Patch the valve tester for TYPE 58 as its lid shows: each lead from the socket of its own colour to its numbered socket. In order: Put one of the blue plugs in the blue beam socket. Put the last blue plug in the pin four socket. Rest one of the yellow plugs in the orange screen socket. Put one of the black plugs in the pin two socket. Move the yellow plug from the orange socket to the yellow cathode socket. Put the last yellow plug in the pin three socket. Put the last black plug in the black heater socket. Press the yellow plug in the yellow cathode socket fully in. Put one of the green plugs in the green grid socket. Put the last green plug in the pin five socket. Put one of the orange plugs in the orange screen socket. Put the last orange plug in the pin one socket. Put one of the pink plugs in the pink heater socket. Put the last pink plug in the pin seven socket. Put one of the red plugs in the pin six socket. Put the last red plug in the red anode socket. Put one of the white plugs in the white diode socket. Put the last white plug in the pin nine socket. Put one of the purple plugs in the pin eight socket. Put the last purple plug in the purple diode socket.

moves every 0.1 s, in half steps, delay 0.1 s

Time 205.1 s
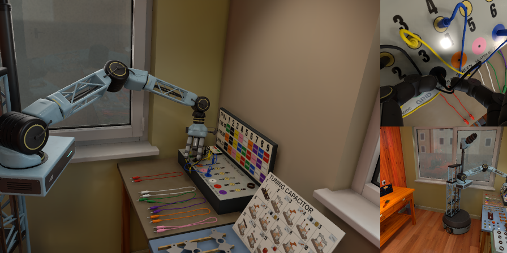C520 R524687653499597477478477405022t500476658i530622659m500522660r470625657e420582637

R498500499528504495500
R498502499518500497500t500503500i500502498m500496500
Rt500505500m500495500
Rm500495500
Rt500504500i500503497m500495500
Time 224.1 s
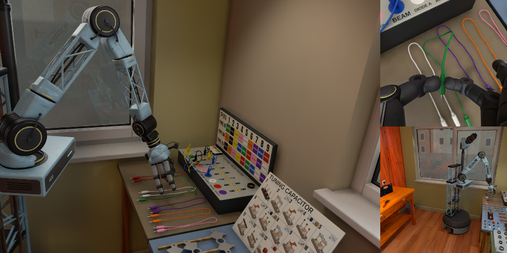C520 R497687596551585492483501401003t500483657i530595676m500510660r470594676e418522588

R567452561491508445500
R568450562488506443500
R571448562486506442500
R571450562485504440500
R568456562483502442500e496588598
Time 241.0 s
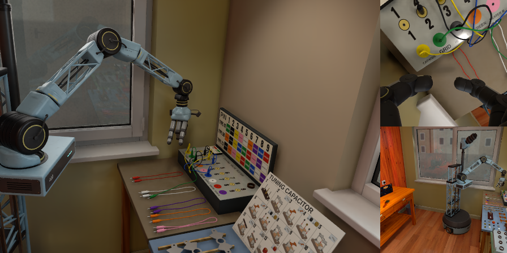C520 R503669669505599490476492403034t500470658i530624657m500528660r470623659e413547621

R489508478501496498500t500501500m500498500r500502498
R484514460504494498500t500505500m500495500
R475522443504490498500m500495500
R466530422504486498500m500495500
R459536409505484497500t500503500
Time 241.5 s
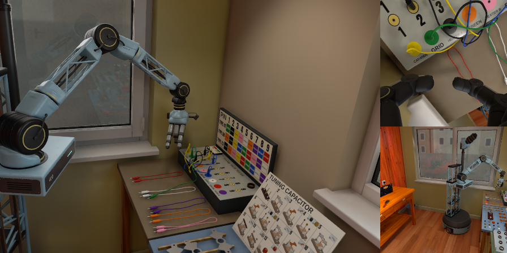C520 R499673660507599493482494402026t500474658i530624657m500523660r470622660e410539616

R455538400507482495500t500503500m500498500
R452540398507482495500t500498500
R452540398507482495500t500501499i500499501m500495498r500502498e513456438
R455540398505482497500t500501500i500501500m500499500r500503497
R455540398505482497500i500500501m500499499
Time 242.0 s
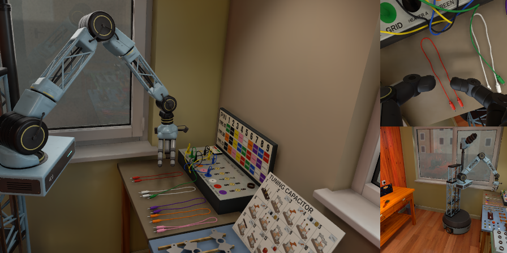C520 R488682637512599500497500400022t500475658i530624657m500520660r470621660e410528604

R452542398507482495500t500502500i500501500m500502501r500505496
R452542398505482494500i500499501
R455540398504482493500
R455540400499484492500r500501499
R457538405495484491500
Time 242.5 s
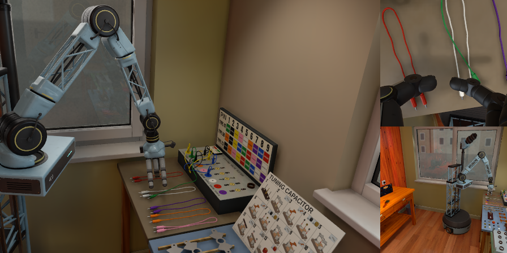C520 R477693610517598507514505401020t500477658i530624658m500520660r470625657e419521586

R461532418492488488500
R468528435489490488500
R479520454489494488500
R487512469491496492500
R494506485
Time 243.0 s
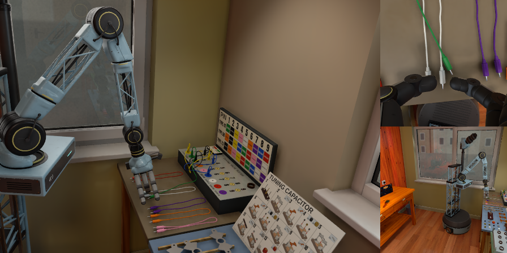C520 R468702590528596502525495403020t500477658i530624658m500520660r470625657e422523585

R497502495
hold
hold
R510502503496494507500t500499500m500501500
R522506508494486516500
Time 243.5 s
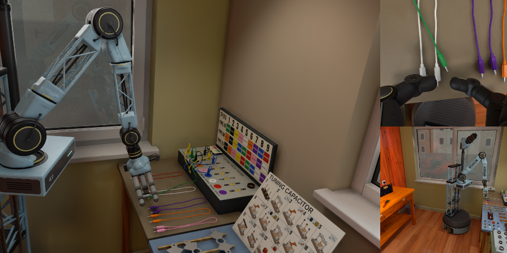C520 R467702588528596501526493404020t500477658i530624658m500520660r470625657e422524586

R538510514493478528500
R544514516490472534500
R539518512493476530500
R525524508496484520500
R512524502500492510500
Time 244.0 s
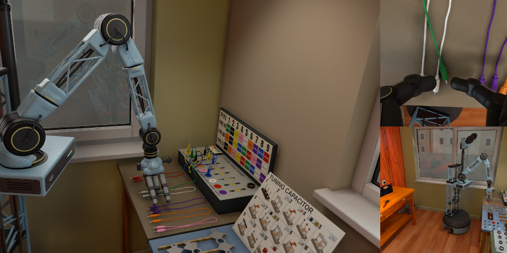C520 R475705591506600497545495411022t500476658i530624658m500521660r470625657e431528582

R504522501
R503516497
R508508491500500500500
R516502484
R521500478
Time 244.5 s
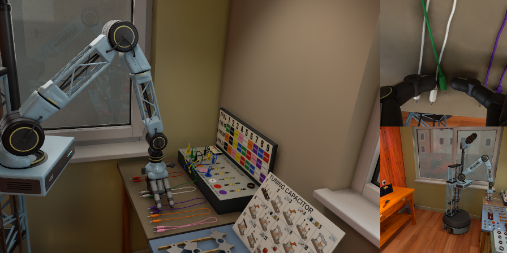C520 R478710591502600497548496412022t500476658i530624658m500521660r470625657e438533581

R521496478
R517490480t500501500m500499500
R509480486500498500500
R498472490500494500500
R482470485498482499500t500501500
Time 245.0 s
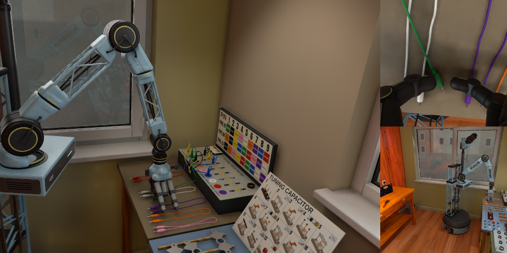C520 R482707586502600497549497413021t500477658i530624658m500521660r470625657e438531576

R468474476497472497500
R466482475495470496500
R473488480497476497500
R485494490
R493498496499496502500
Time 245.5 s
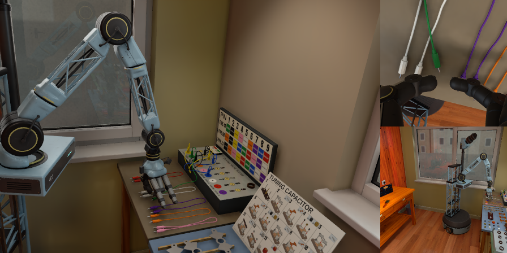C520 R475702581505600495566493425020t500477658i530624658m500520660r470625657e433525574

hold
hold
R506504508500504500500
R513510519502506501500
R520518535503510503500
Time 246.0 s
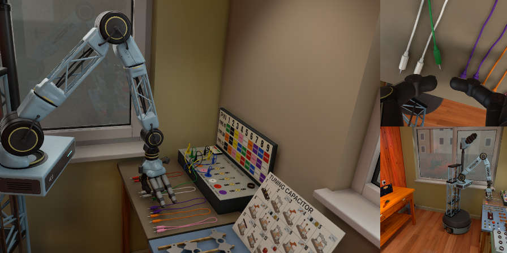C520 R475703582505600495566493425020t500477658i530624658m500520660r470625657e433526575

R524524540503512503500
R522526534503510503500
R515530523502506501500
R508528509
R502524504
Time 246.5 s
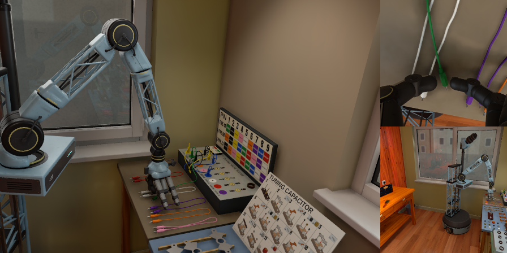C520 R480710590502600497560496420020t500477658i530624658m500520660r470625657e439534580

R497516500
R498510499
hold
R500506497
hold
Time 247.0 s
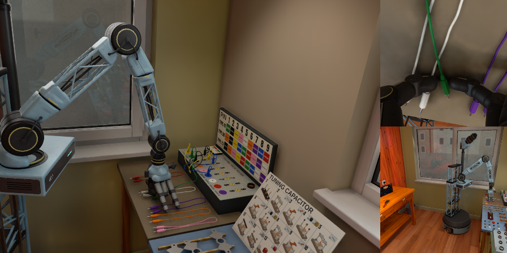C520 R480712590502600497560496420019t500478657i530624658m500520660r470625657e440535580

Rt500498502m500498500
Rt500498501m500495500
Rm500495500
Rm500495500
R500504500500500500500m500495500
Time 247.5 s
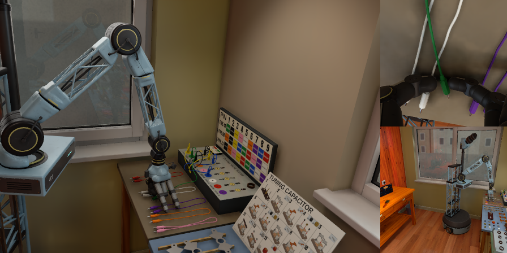C520 R480712590502600497560497420016t500477656i530624658m500517660r470625657e441535579

Rm500495500
Rt500499502m500495500
Rm500495500
Rm500495500
Rt500502501m500496498r500499501
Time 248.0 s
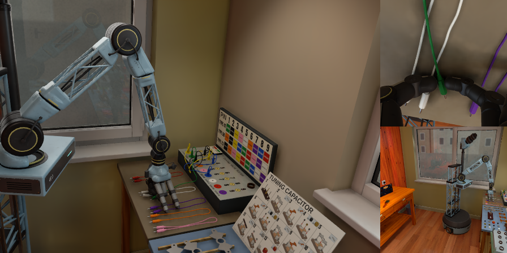C520 R480712590502600498560497420009t500478656i530624658m500510661r470625657e441535579

Rt500508498i500497502m500488493r500495504
Rt500513495i500493506m500482487r500493506
Rt500511496i500491507m500485490r500493506
R501500496t500509498i500494504m500488493r500492506
R500496497t500509497i500495504m500487492r500492506
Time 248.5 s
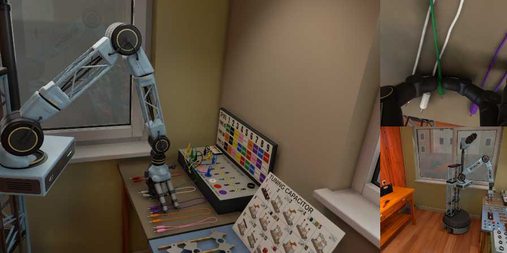C520 R480712590502600498560497420005t500480656i530617663m500508659r470618663e440535579

R498488499t500510496m500485491r500493505
R499478502t500510496i500498501m500484491r500493505
R500466500t500511495i500499501m500483490r500494504
R500458500
R500460500t500511494i500501499m500482488r500497502
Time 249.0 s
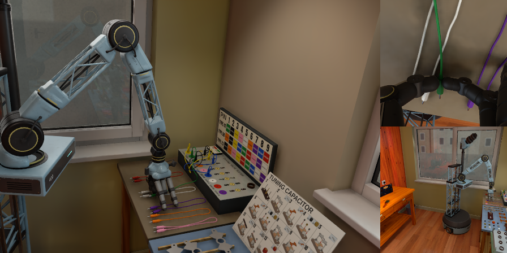C520 R480707590502600497560497420004t500481658i530609669m500508661r470608670e436530578

R500472500t500512494i500501499r500497502
R500486500m500481487r500497502
Rt500512493i500502499m500480486
hold
Rt500513493i500502499m500479486r500499500
